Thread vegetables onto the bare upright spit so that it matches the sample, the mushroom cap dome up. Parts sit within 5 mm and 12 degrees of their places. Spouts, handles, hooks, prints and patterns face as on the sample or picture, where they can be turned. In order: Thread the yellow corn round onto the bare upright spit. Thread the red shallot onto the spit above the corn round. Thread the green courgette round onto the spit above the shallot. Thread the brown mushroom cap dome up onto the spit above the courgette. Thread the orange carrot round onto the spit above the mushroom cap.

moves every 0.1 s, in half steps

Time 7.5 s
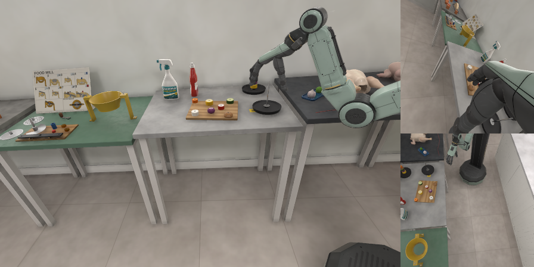C532 R565582459500600500421500562115t519487648i527625649m505626650r484626645e632595416

hold
Rm500498500
Ri497500500m500477498r500488501
Ri495500500m501448482r500451492
Ri494500499m502437455r502431465
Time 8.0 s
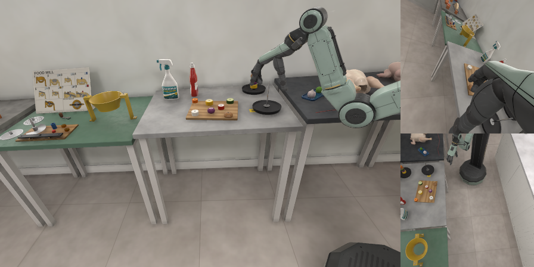C532 R565582459500600500421500562097t519487648i523624649m506582638r483588642e632595416

Ri495500499m502456451r503443438
Rm502482467r504475447
Rm501496487
Rm500499493r500500492
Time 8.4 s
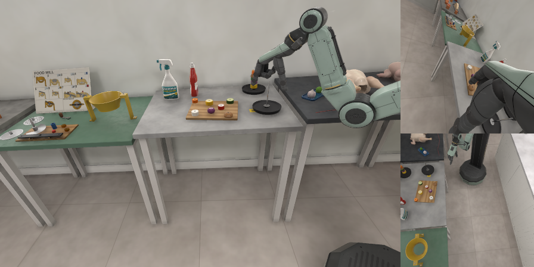C532 R565582459500600500421500562080t520487647i520620650m508552595r487548581e632595416

Rm500500494
B502500502
B506500507
B511500513
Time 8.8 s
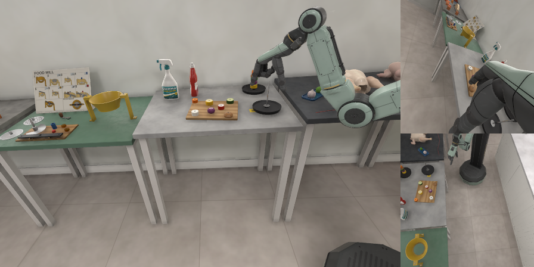C532 R563582458500600500421500561080t520487647i520620650m508552590r487548580e631595416

B517500520
R496502500 B523501527
B529501533
B534501537
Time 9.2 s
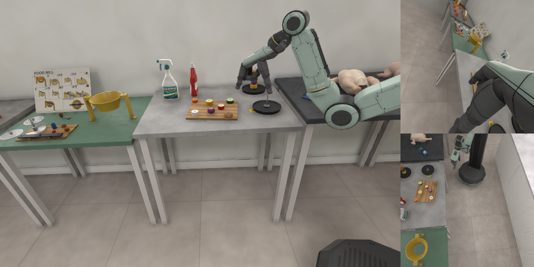C532 R545582451500600500416500554080t520487647i520620650m508552590r487548580e618595415

B538501542
B542502548
B546502553
R497502498 B549503556
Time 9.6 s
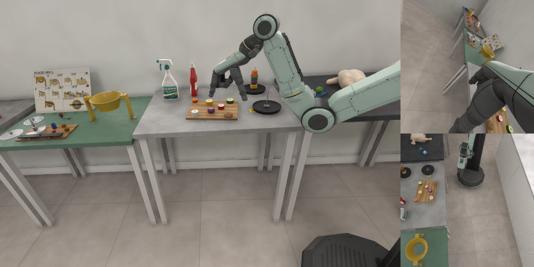C532 R517582435500600500408500540080t520487647i520620650m508552590r487548580e596595411

R497502498 B552503559
B555503561
B558503564
B559504567
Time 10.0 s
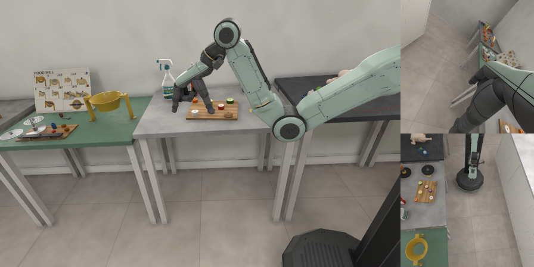C532 R485582409500600500402500521080t520487647i520620650m508552590r487548580e567595401

R499500497 B559504568
B559504566
B559504565
B558504565
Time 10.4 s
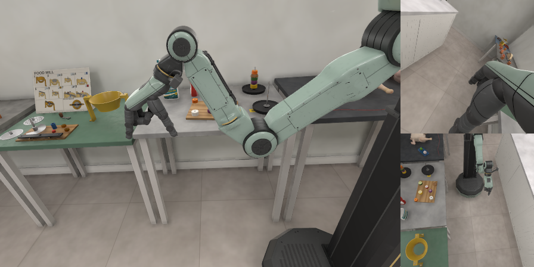C532 R457582374500600500400500500080t520487647i520620650m508552590r487548580e539595383

B557504563
B555504561
B552503558
B549503554
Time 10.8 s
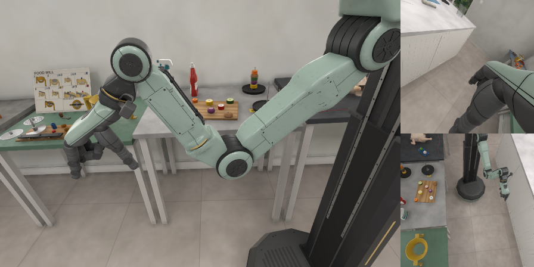C532 R438582338500600500402500482080t520487647i520620650m508552590r487548580e517595362

B546503551
B542503547
B538502541
B533502535
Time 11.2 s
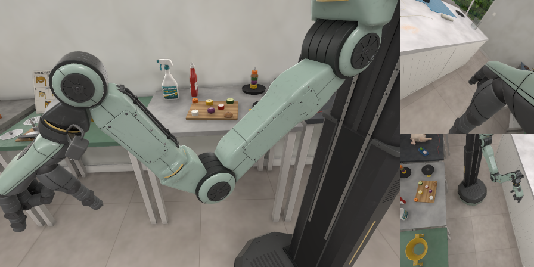C532 R428582309500600500405500468080t520487647i520620650m508552590r487548580e502595344

R501498503 B528502530
B522501524
B516501516
R501498506 B511501512
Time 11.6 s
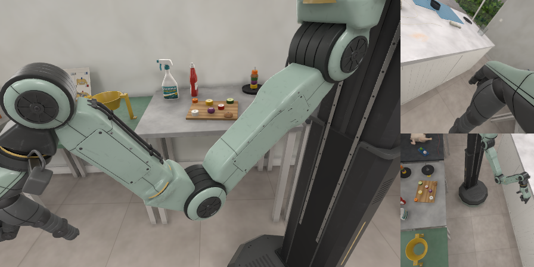C532 R425582294500600500408500461080t520487647i520620650m508552590r487548580e496595333

B506501507
B502501502
B500501498
B500501493
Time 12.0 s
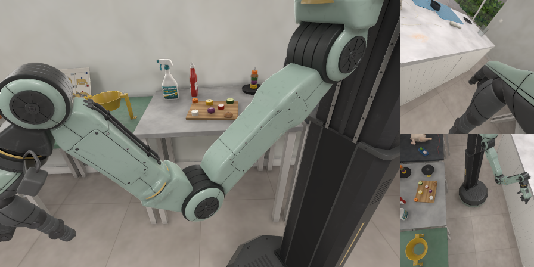C532 R424582295500600500408500461080t520487647i520620650m508552590r487548580e494595332

B500501488
B501501483
B501501478
B502501473
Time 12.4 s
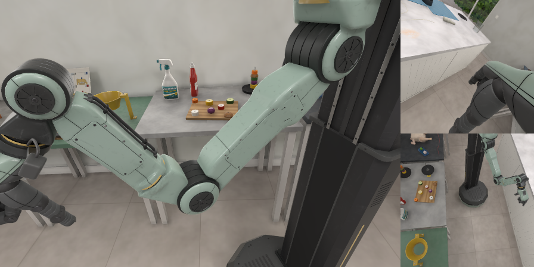C532 R419582304500600500406500467080t520487647i520620650m508552590r487548580e492595337

R501500503 B502501469
B502501464
R499500502 B502501460
B503501457
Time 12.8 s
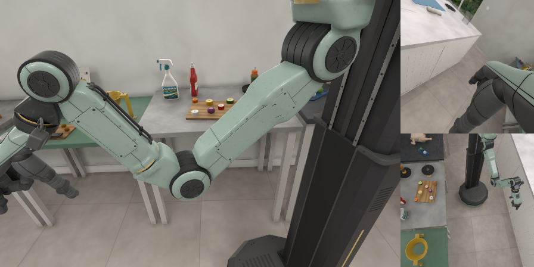C532 R412582324500600500403500478080t520487647i520620650m508552590r487548580e488595347

B503501453
B503501449
B503501447
B504501444
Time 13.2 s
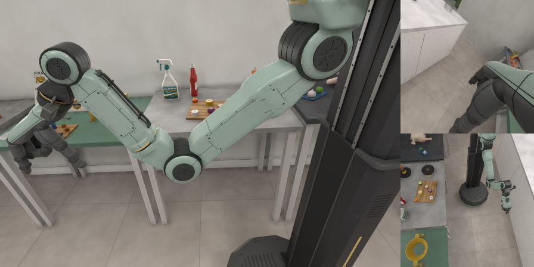C532 R405582351500600500400500493080t520487647i520620650m508552590r487548580e484595361

B504501441
R499500502 B504501438
B504501436
B505501434
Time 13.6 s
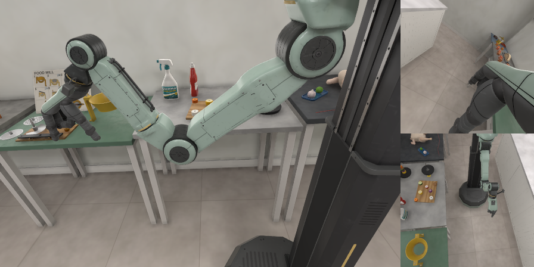C532 R402582385500600500401500512080t520487647i520620650m508552590r487548580e482595380

B505501433
B505501431
B504501429
B504501428
